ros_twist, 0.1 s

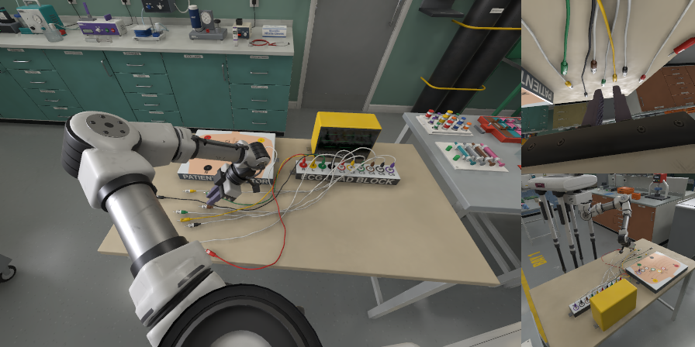R 686 52 900, 0 70 -71, -100 -1 -1, 17. Base. Camera 247 -18 1473, 66 -15 -74, -22 -98 0

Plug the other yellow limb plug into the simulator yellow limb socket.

twist: {linear: {x: -0.046, y: 0.078, z: -0.072}, angular: {x: 0.32, y: 0.02, z: -0.24}}
gripper: {position: 0.017}
cmd_vel: {linear: {x: 0.000, y: 0.000}, angular: {z: 0.00}}
